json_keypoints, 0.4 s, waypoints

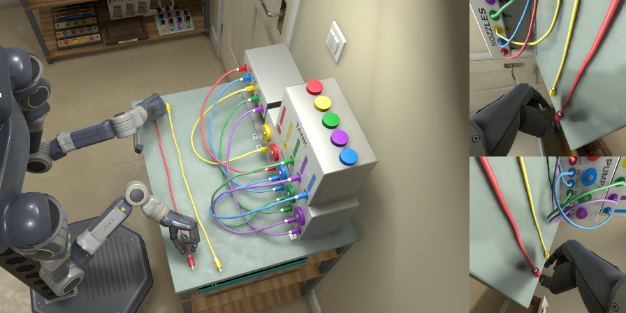R 401 -233 890, -3 -77 -64, 100 -4 0, 7, tips 15 31 124, 15 62 125, 6 44 75, -10 40 66, -22 39 60. L 410 311 889, -3 77 -64, -100 -4 0, 7, tips 15 -31 125, 15 -62 125, 6 -43 74, -10 -40 66, -22 -39 60. Base. Camera 331 -653 2194, 20 46 -87, 95 -30 6
{"right": {"points": [404.5, -141.4, 966.8, 387.1, -232.8, 889.8, 414.2, -233.8, 889.6], "thumb": [15.4, 30.9, 124.4], "index": [15.4, 62.2, 125.2], "middle": [6.4, 43.7, 74.6], "ring": [-9.9, 40.0, 66.2], "little": [-21.6, 38.9, 60.0]}, "left": {"points": [413.7, 218.6, 966.6, 396.9, 310.1, 889.5, 423.5, 311.0, 889.4], "thumb": [15.2, -30.9, 124.6], "index": [15.3, -61.8, 125.3], "middle": [6.4, -43.3, 74.0], "ring": [-9.9, -40.1, 65.9], "little": [-21.6, -38.9, 59.7]}, "base": [0.0, 0.0, 0.000]}

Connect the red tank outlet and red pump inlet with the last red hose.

{"right": {"points": [405.1, -147.7, 945.3, 387.6, -239.1, 868.3, 414.7, -240.1, 868.2], "thumb": [15.4, 30.8, 124.4], "index": [15.7, 62.6, 125.3], "middle": [6.4, 43.6, 74.6], "ring": [-9.9, 40.1, 66.3], "little": [-21.4, 38.9, 60.1]}, "left": {"points": [413.7, 225.0, 945.3, 396.8, 316.5, 868.3, 423.4, 317.5, 868.2], "thumb": [14.8, -31.1, 124.7], "index": [14.9, -62.4, 125.3], "middle": [6.2, -43.2, 74.4], "ring": [-9.9, -40.2, 66.3], "little": [-21.3, -39.0, 60.1]}, "base": [0.1, 0.0, 0.000]}
